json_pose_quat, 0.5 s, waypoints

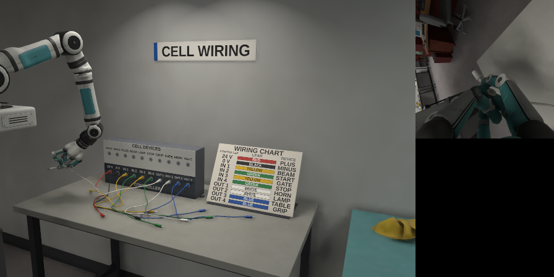R 408 70 171, -33 62 -71, -24 -79 -57, 16, tips 0 28 98, 5 -4 142, -7 -11 122, -6 3 142, -26 -8 109. Base. Camera -724 -1243 643, 89 42 -20, 43 -90 1
{"arm": {"position": [0.408, 0.070, 0.171], "rotation": [0.322, -0.924, 0.059, 0.197], "gripper": 0.016, "thumb": [0.000, 0.028, 0.098], "index": [0.005, -0.004, 0.142], "middle": [-0.007, -0.011, 0.122], "ring": [-0.006, 0.003, 0.142], "little": [-0.026, -0.008, 0.109]}, "base": [0.000, 0.000, 0.000]}

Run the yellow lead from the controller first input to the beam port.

{"arm": {"position": [0.391, 0.035, 0.267], "rotation": [0.339, -0.914, 0.132, 0.177], "gripper": 0.015, "thumb": [0.000, 0.028, 0.100], "index": [-0.004, 0.001, 0.134], "middle": [-0.009, -0.013, 0.118], "ring": [0.002, -0.003, 0.135], "little": [-0.026, -0.008, 0.108]}}
